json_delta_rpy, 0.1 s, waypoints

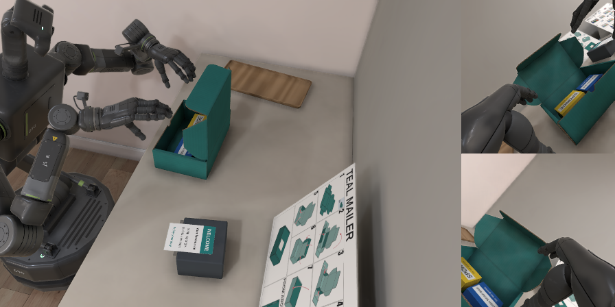R 585 -49 986, 68 34 -65, 58 29 76, 96, tips 15 -12 123, 20 101 126, 4 106 125, -13 107 122, -28 103 103. L 536 226 927, 54 -21 -82, -76 30 -58, 96, tips 15 12 123, 21 -106 124, 4 -106 126, -13 -107 121, -28 -104 102. Base. Camera 979 -756 1674, -17 68 -71, 96 28 4

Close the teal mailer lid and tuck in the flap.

{"right": {"position": {"x": 16.1, "y": -16.1, "z": 1.2}, "rotation": {"roll": -0.8, "pitch": 1.5, "yaw": 2.5}, "thumb": {"thumb_x": -0.1, "thumb_y": -0.2, "thumb_z": 0.4}, "index": {"index_x": 0.1, "index_y": 3.9, "index_z": -1.5}, "middle": {"middle_x": 0.0, "middle_y": 0.2, "middle_z": 0.0}, "little": {"little_x": -0.3, "little_y": 1.5, "little_z": -0.4}}, "left": {"position": {"x": 34.9, "y": 14.4, "z": 15.1}, "rotation": {"roll": -0.1, "pitch": -0.6, "yaw": 1.0}, "thumb": {"thumb_x": 0.0, "thumb_y": 0.4, "thumb_z": 0.9}, "index": {"index_x": -0.1, "index_y": -0.2, "index_z": 0.4}, "middle": {"middle_x": 0.0, "middle_y": -0.2, "middle_z": 0.0}, "ring": {"ring_x": -0.1, "ring_y": -0.1, "ring_z": 0.2}, "little": {"little_x": 0.0, "little_y": -0.3, "little_z": -0.2}}, "base": {"forward": 0.2, "left": 0.1, "turn_left": 0.0}}
